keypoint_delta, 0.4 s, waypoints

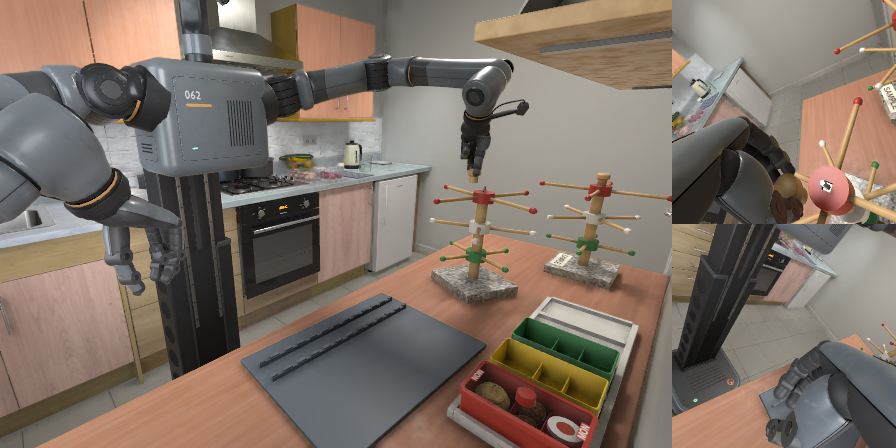R -264 216 437, 0 100 0, 29 0 96, 22, tips 17 28 123, 25 67 125, 6 66 125, -13 40 66. L 375 130 914, 0 100 0, -28 0 -96, 23, tips 17 -25 123, 25 -64 125, 6 -65 125, -14 -43 56. Base. Camera 474, 0 30 95, 100 0 0

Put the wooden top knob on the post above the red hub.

R500500501502500503499500495t500499501i500501501m500499500r500500499 L512502498504500514496500486t506460483i498521492m500520491r500500500 B500500500
